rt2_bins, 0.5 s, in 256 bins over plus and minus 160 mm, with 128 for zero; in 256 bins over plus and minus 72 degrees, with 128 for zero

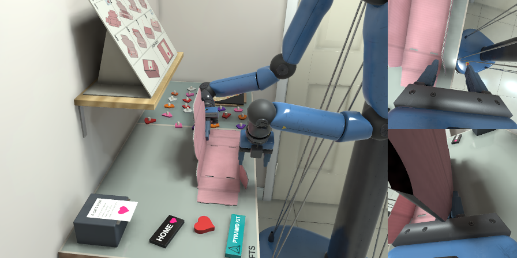R 469 -96 48, 0 88 -47, 99 -5 -9, 6. L 311 141 99, -1 -40 -92, -100 4 0, 65. Base. Camera 443 1093 704, 5 -88 -47, -100 -6 1

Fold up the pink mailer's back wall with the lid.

0 127 128 128 127 126 128 254 95 155 113 133 128 128 75 128 128 128
